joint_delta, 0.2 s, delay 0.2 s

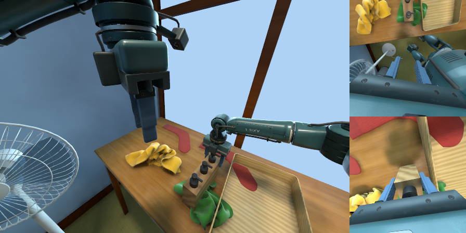R joints 92 45 -102 91 -89 80 94, 501 -238 102, -1 -1 -100, -74 -67 1, 60. L joints 126 19 -75 99 -50 106 -154, 296 23 437, 0 -2 -100, -91 -41 1, 39. Torso joints 387. Base. Camera 120 -10 544, 88 -9 -46, -11 -99 0

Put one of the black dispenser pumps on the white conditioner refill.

R498488502486501498502490 L499501500500500500499500 B500500500
